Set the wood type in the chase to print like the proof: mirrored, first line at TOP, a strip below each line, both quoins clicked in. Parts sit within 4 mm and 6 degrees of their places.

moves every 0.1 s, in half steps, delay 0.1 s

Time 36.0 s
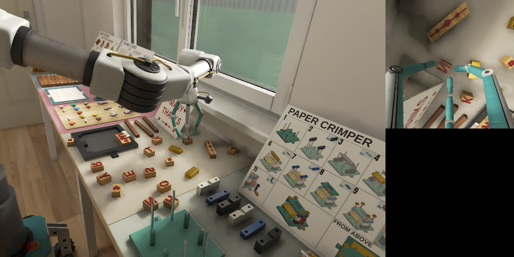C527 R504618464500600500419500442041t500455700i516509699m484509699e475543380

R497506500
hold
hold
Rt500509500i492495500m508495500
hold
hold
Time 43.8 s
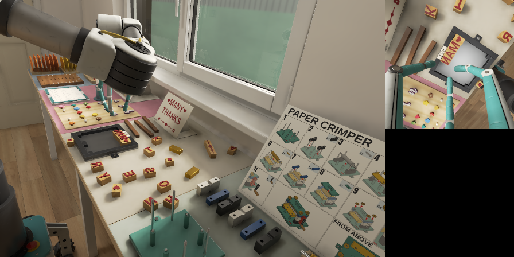C527 R435594464500600500420500440041t500455699i516509700m484509699e468532383

R497448500e496448495
R496448499e496448495
R496446499e498446496
R497446500e499448494
R497450500e498450496
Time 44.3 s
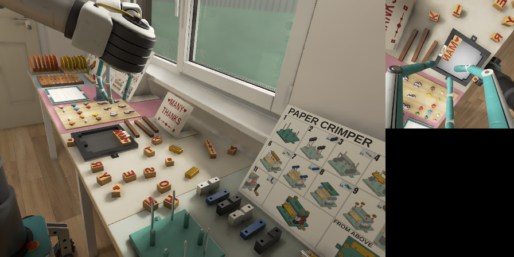C527 R435582464500600500420500440041t500455699i516509700m484509699e468520383

R497450500e498450496
R497454500e499450494
R497462500e497454493
R498476499e498468496
hold
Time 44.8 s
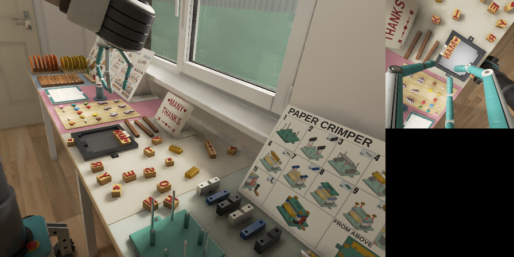C527 R435574464500600500420500440041t500455699i516509700m484509699e467510382

hold
hold
hold
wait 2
R498508482500498500500
R501520461500496500500
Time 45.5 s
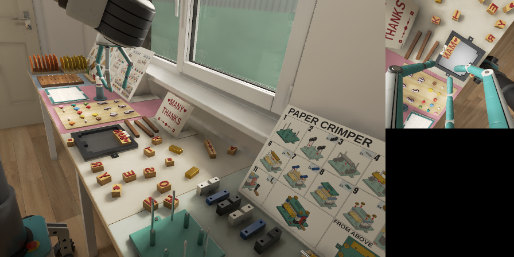C527 R435574464500600500420500440041t500455699i516509700m484509699e467509382

R506536430500494500500
R508548407500492500500
R511558389500490500500
R511562382500490500500
R512562381500490500500
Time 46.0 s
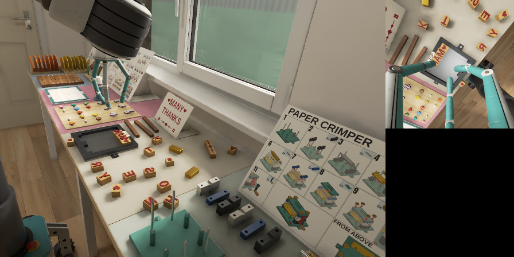C527 R437585444500600500424500435041t500455699i516509700m484509699e468512360

R512564381500490500500
R509564381500490500500
R509564381500490500500
R509564381498490499500
R511562382498490499500
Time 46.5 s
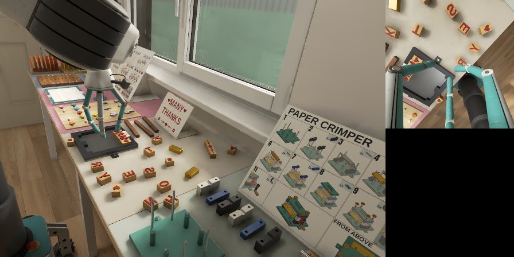C527 R440600417500600500429500429041t500455699i516509700m484509699e463510333

R512560388500490500500
R510556397500492500500
R509548420500494500500
R504538446500496500500
R500524473
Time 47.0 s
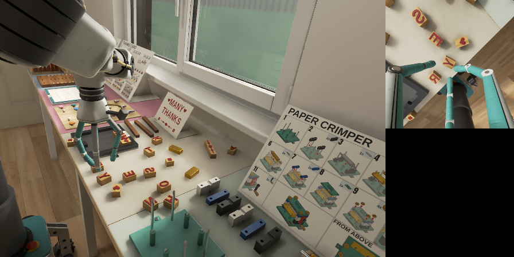C527 R443612396500600500434500425041t500455699i516509700m484509699e456504316

hold
hold
hold
R498512503
R498524503
R498532503
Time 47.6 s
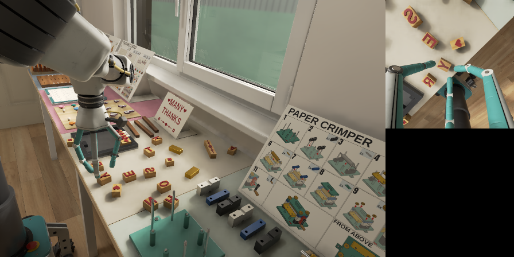C527 R443615395500600500434500425041t500455699i516509700m484509699e456505316

R497528500
R498518499
hold
hold
hold
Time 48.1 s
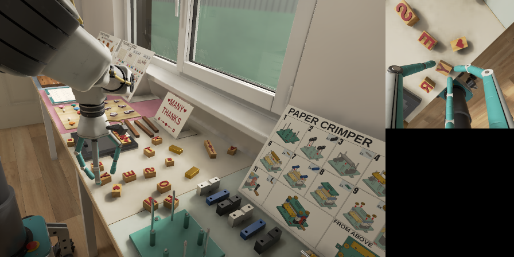C527 R443620395500600500434500425041t500455699i516509700m484509699e456507316

Rt500509500i492495500m508495500
hold
hold
Rt500504500i496497499m504497500
Rt500507500i495496498m504496499
Rt500509500i494495498m505495499
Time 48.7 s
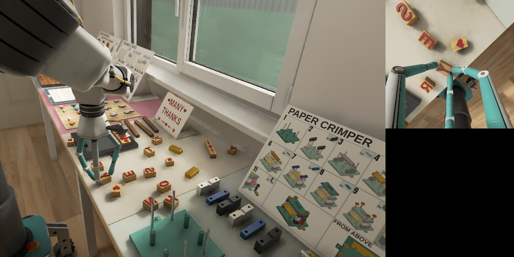C527 R443620395500600500434500425025t500462700i508505700m492506700e456507316

Rt500511499i494494498m505494498
Rt500512498i495493497m504493497
Rt500513497i498492498m503492497
hold
hold
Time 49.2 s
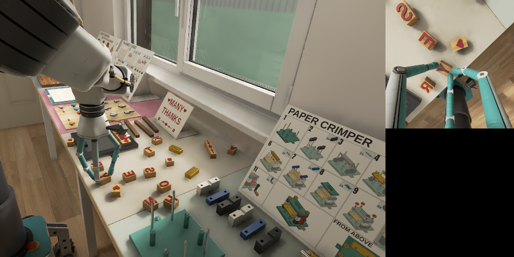C527 R443620395500600500434500425022t500463700i506505699m494505700e456507316

hold
R496478502
R498458503e506474492
R496438512
R495432528498502499500
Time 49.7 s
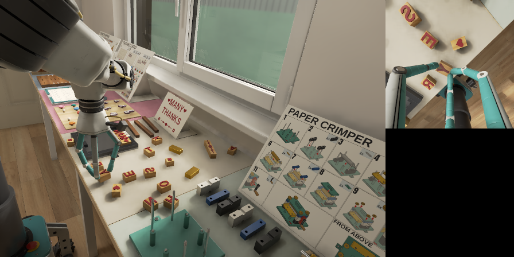C527 R443614395500600500434500425022t500463700i506505699m494505700e457504316

R486448564500506500500
R480472599500508500500
R475490623499510502500
R474498632497510500500
R473498633498512499500
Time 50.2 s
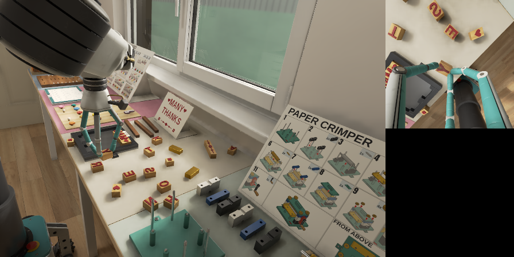C527 R439608416499600499430499429022t500463700i506505699m494505700e461513333

R474498632501512498500
R474498632501510498500e506538622
R475498630501510498500
R476498633501510498500
R475498630501512498500
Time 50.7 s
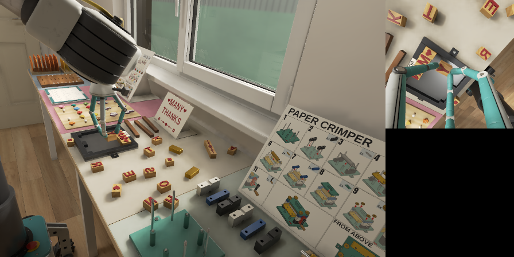C527 R434608445500600499424499435022t500463700i506505699m494505700e462523362

R476498626501510498500
R477500614501510498500
R481506588
R487510559503506500500
R493508530
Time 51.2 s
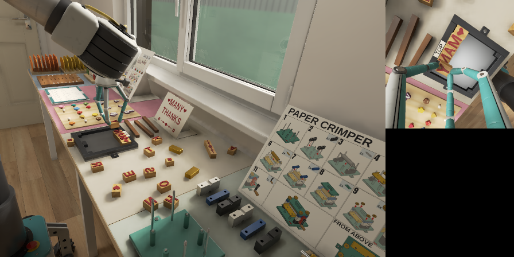C527 R430609468500600499420500440022t500463700i506505699m494505700e457526384

R496504512
hold
hold
hold
R497514498497498500500
R497528498496496499500
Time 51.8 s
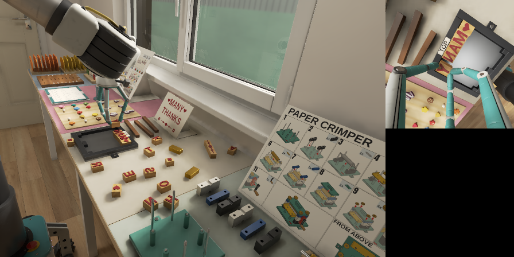C527 R430610470500600500419500441022t500463700i506505699m494505700e457527385

R496536499
R497534500
R500526500498500499500
R503518500
R503508500
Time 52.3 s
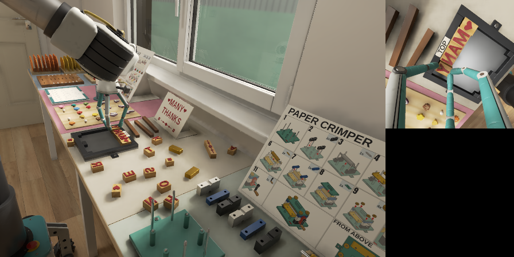C527 R430617469500600498420499440022t500463700i506505699m494505700e454529387

hold
hold
hold
Rt500491500i509505500m490506500
Rt500485500i510506499m490506499
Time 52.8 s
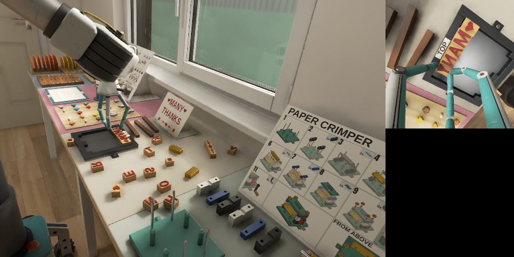C527 R431618469500600498420499440024t500462700i506506699m493506699e454529387

Rt500481499i509505498m490506498
Rt500494500i506503500m495503500
Rt500505500i502500501m499499501
Rt500509500i500498501m501498501
Ri498498501
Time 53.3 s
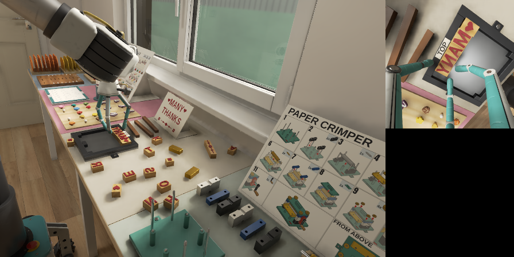C527 R431618469500600498420499440045t500453700i517510699m483510699e454529386

Rm502499500
hold
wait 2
R497478500
R500458493500504500500
R510450465500526500500
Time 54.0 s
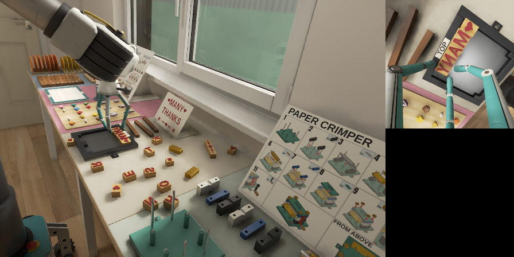C527 R431615469500600498420499440041t500455699i515509700m485509699e455528386

R523458430500552500500
R532474397500576500500
R539486380501590498500
R541494372500596500500
R544498371500596500500
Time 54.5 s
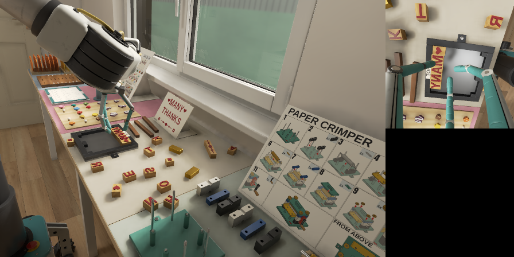C527 R438610448500600499400500491041t500455699i515509700m485509699e459528362

R541498372500596500500
R541498372498596499500
R541496372498598499500
R542496373498598499500e480454370
R542498373500598497500
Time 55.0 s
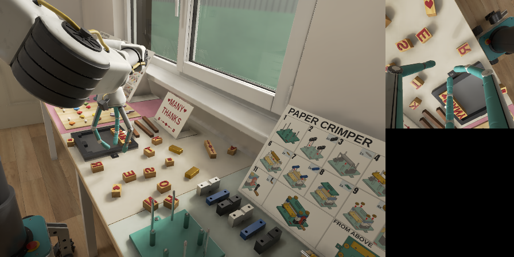C527 R448610419499600500421500561041t500455699i515509700m485509699e455522332

R541498374500596497500
R539500378498592499500
R535504390500582500500
R526516420500560500500
R513524451500538500500
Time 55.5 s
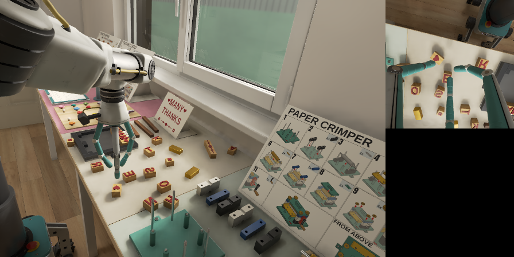C527 R457611393500600500475500597041t500455699i515509700m485509699e450510310

R505520479
R500510493498506499500
hold
hold
hold
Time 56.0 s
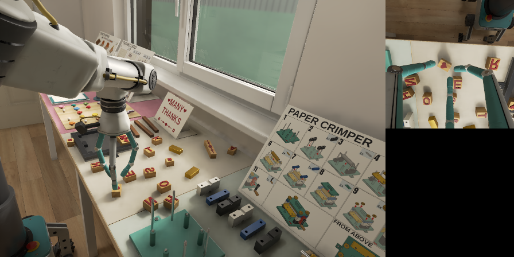C527 R458614391500600499483501599041t500455699i515509700m485509699e449510308

R499512502500502500500
R499524502502504501500
R497532500
R497528500500502500500
R497518500
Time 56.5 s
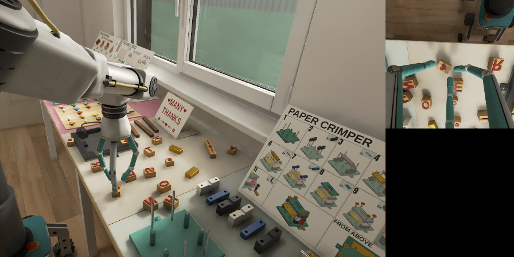C527 R458619391499600500485500599041t500455699i515509700m485509699e448512309

hold
R497500500
hold
hold
Rt500510501i492495500m508495501
hold
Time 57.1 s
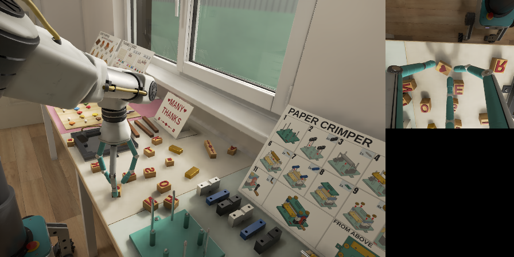C527 R458620391500600500485500599037t500457700i514508700m486508699e448513310

Rt500507500m506496500
Rt500504499i497497499m503497499
Rt500506498i496496498m504496498
Rt500508498i495495498m505494498
Rt500510498i495493498m505493497
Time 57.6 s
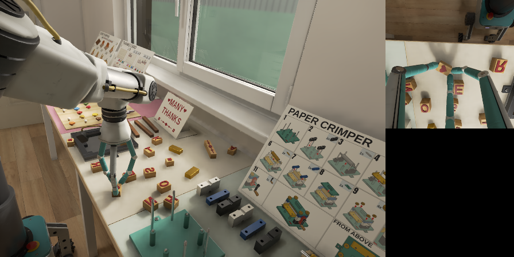C527 R458620391500600500485500599024t500463699i507506700m493506700e448513310

Rt500511498i496492498m504492497
Rt500513498i498492498m503492497
hold
hold
R497478500
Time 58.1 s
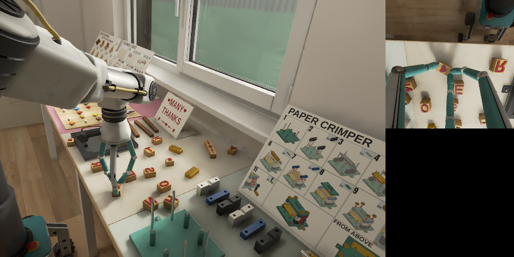C527 R458620391500600500485500599022t500463699i506504699m494505699e448513310

R498456503
R493436513501492498500
R486432529500480500500
R473450565500456500500e521510535
R461472598500434500500
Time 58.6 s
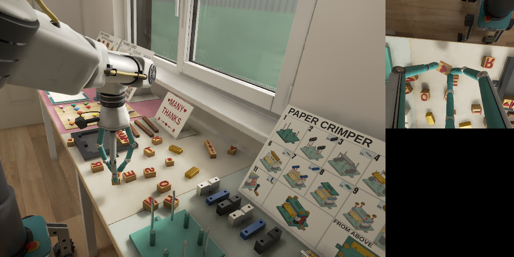C527 R456609395500600500474500596021t500463699i506505699m494504699e450510311

R452490621500418500500
R450496627500412500500
R449498629500410500500
R450498627498410499500
R449498629498410499500
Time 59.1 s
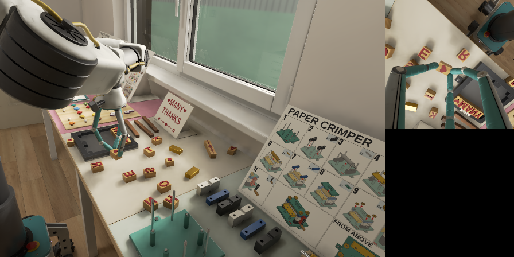C527 R446608423500600500420500560022t500463699i506505699m494505699e456524336

R450498627500410500500
R449498626500410500500e515516629
R449498626501410498500e511506631
R450496627501410498500
R450498627500412500500
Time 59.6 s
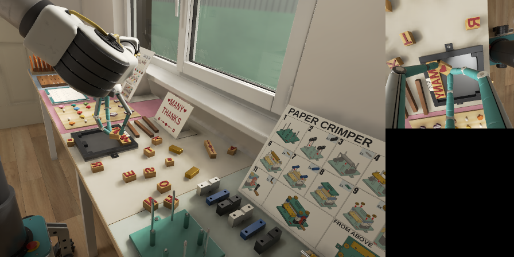C527 R435608451500600499400500494022t500463699i506505699m494505699e458528366

R452498621502416501500
R455500610502422501500
R466506584503440500500
R476510557501458498500
R487510528501478498500
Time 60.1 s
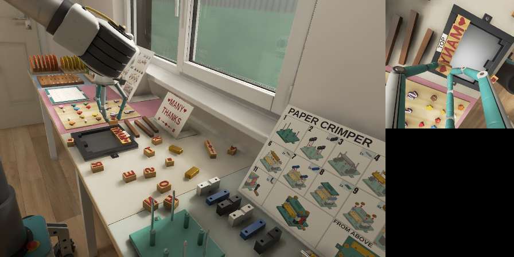C527 R427609473500600499417500444022t500463699i506505699m494505699e455527390

R493504513
hold
hold
hold
R496512499498502499500
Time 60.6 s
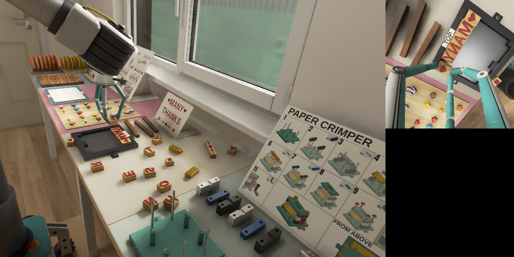C527 R426610475501600500419500441022t500463699i506505699m494505699e455527391

R496524499495502496500
R497528498
R498520499
R498516499
R498516499
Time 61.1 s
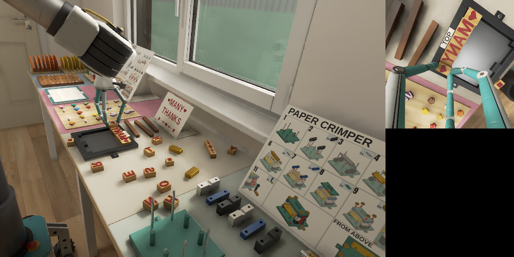C527 R426615474502600498419500441022t500463699i506505699m494505699e453529392

R499516502
R500514503
R500508503
hold
hold
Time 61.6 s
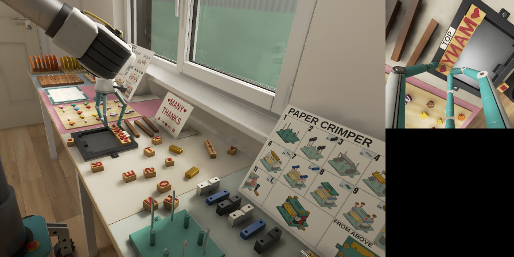C527 R427618475502600498419500441022t500463699i506505699m494505699e452530393

hold
R497498500t500488500i511506500m489506500
Rt500482499i509505498m491505498
Rt500481500i509505498m491505498
R497498500498500499500t500496500i505503500m495503500
Rt500507501i501500502m499500502
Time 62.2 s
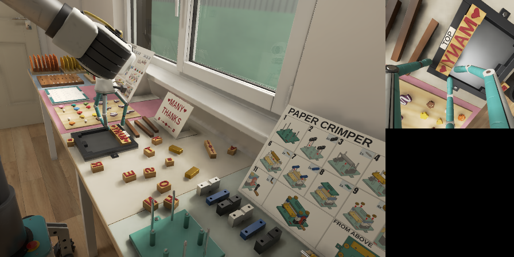C527 R427618475502600497419500441049t500445699i516510697m484510697e452530393

Rt500510500
hold
Rt500503500i499499500m501499501
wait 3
R499476502
R505456504
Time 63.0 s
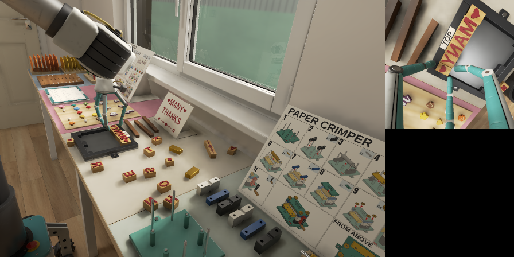C527 R427618475502600497419500441041t500455700i516509699m485509700e452529393

R537448517502500501500
R571460529
R604476543503498502500
R617490550
R620498552503498502500
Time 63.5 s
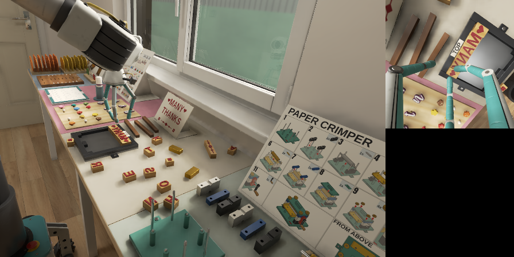C527 R440610480501600498419500441041t500455700i516509699m485509700e456523395

R608506546
R579518535503498500500
R546528518
R519524508
hold
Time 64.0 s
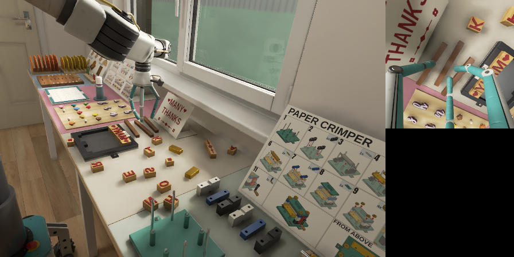C527 R459614488500600499420499440041t500455700i516509699m485509700e454521402

hold
hold
Rt500514500i513508500m487507500
Rt500514501
Rt500514501i513507500m487507500
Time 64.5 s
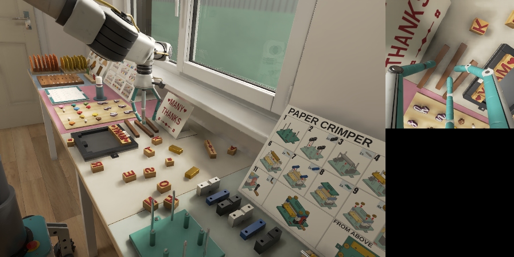C527 R460615488500600500420500440045t500463700i522513700m478513700e454521402

Rt500514500
Rt500515499
hold
hold
hold
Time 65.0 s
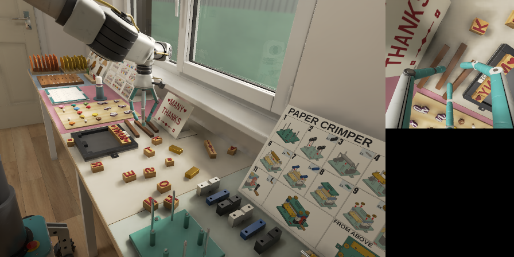C527 R460615488500600500420500440045t500484699i531518700m469517700e454521402

hold
R496516502
R496534502
R494544501
R494538501502500501500
R497524500
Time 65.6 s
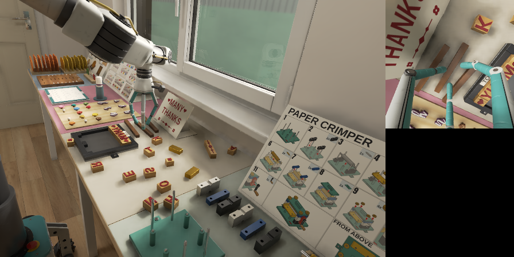C527 R459620489500600499420500440045t500484699i531518700m469517700e452524403

hold
hold
hold
Rt500507500i492496500m507496500
hold
hold
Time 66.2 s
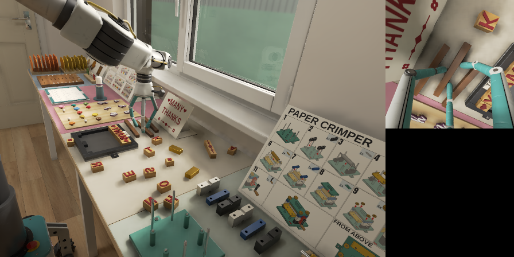C527 R459623489500600500420500440037t500488700i527516700m473516700e451524403

Rt500504500i496497500m505497500
Rt500506499i496495500m506495499
Rt500508498i495494499m507494498
Rt500510496i495493498m506493497
Rt500512495i496492497m505492497
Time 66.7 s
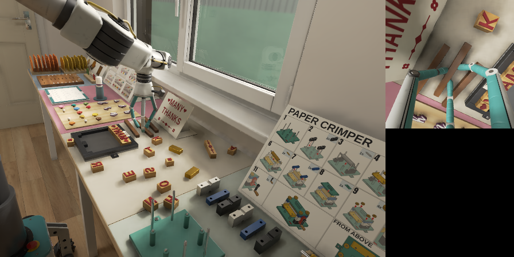C527 R459623489500600500420500440029t500489701i523514700m478514700e451524403

Rt500513495i497491497m503491498
hold
hold
R497476500
R497454498
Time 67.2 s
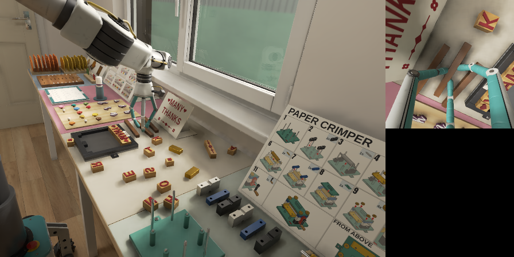C527 R459623489500600500420500440027t500490700i522514699m480514699e452524403

R487432488
R471430472
R445450443502502501500
R422476417502502504500
R406494398504502505500
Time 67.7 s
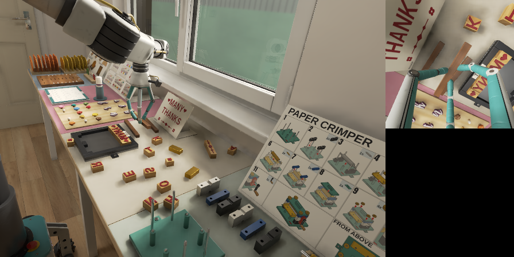C527 R453611482500600501420501440027t500490700i522514699m480514699e458522391

R403496395505500506500
R403498398504500505500
R412500407504500505500
R429506427
R450514449
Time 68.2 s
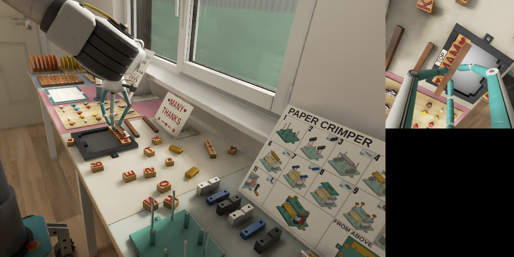C527 R433611460497600506419501441027t500490700i522514699m480514699e460526370

R473512476500500503500
hold
R496500499499500502500
hold
hold
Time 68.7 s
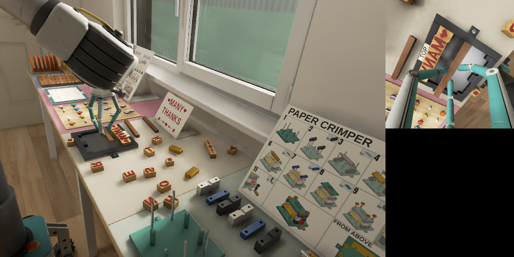C527 R429613456495600506419500441027t500490700i522514699m480514699e459527368

hold
hold
hold
R499498502
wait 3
R497510500
R498524499
R500528497497500500500
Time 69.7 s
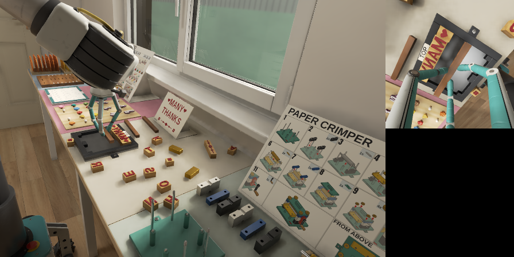C527 R429614456495600505419499441027t500490700i522514699m480514699e459528368

R501524496
R500514497498500499500
R498510499497500498500
R497506500495500496500
R499504502494500495500
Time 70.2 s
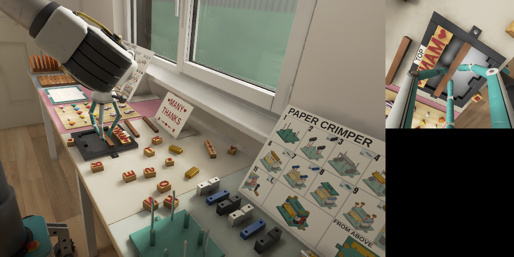C527 R429618455496600503419498441027t500490700i521514698m479514699e458529369

R496504502495500494500
R496506502495500494500
R496510502
R496512502497500498500
hold
